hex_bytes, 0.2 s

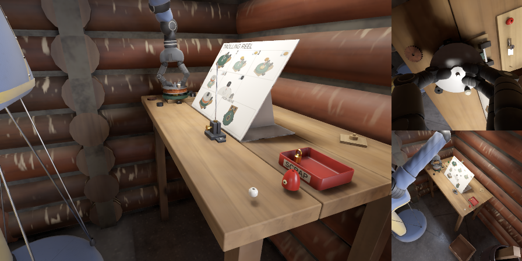R -104 170 1045, 6 100 2, 100 -6 -6, 21, tips 0 -23 158, 15 20 161, -15 22 161. Base. Camera 1083, 0 36 93, 100 0 0

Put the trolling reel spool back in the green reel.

7FD7FA81E800800800F5C800800800800800800800800800800800800
